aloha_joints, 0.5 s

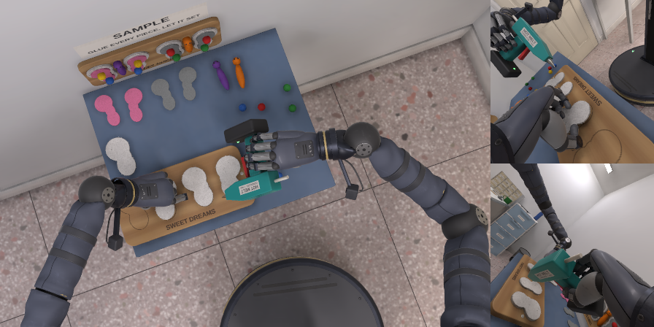R joints 47 22 -46 98 104 -49 -58, 494 92 944, 12 70 -70, -14 71 69, 22, tips 15 26 124, 21 64 125, 4 63 125, -13 62 122, -29 61 109. L joints 75 73 -90 98 120 -63 -75, 450 314 803, 0 0 -100, -3 100 0, 21, tips 16 -22 106, 17 -71 107, 6 -44 67, -10 -41 60, -21 -40 54. Torso joints 598. Base. Camera 318 136 2164, 14 -2 -99, -13 -99 0
[1.317, 1.272, -1.569, 1.718, 2.102, -1.101, -1.315, 0.21, 0.016, -0.022, 0.106, 0.017, -0.071, 0.107, 0.006, -0.044, 0.067, -0.010, -0.041, 0.060, -0.021, -0.040, 0.054, 0.824, 0.382, -0.805, 1.708, 1.808, -0.861, -1.017, 0.23, 0.015, 0.026, 0.124, 0.021, 0.064, 0.125, 0.004, 0.063, 0.125, -0.013, 0.062, 0.122, -0.029, 0.061, 0.109, 0.598, 0.000, 0.000, 0.000]

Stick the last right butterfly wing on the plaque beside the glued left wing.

[1.297, 1.289, -1.573, 1.737, 2.083, -1.036, -1.258, 0.19, 0.015, -0.023, 0.106, 0.017, -0.068, 0.106, 0.006, -0.044, 0.068, -0.010, -0.042, 0.060, -0.021, -0.041, 0.054, 0.824, 0.383, -0.803, 1.710, 1.809, -0.860, -1.018, 0.07, 0.015, 0.060, 0.110, 0.021, 0.047, 0.119, 0.004, 0.055, 0.121, -0.012, 0.057, 0.120, -0.029, 0.060, 0.109, 0.598, 0.000, 0.000, 0.000]
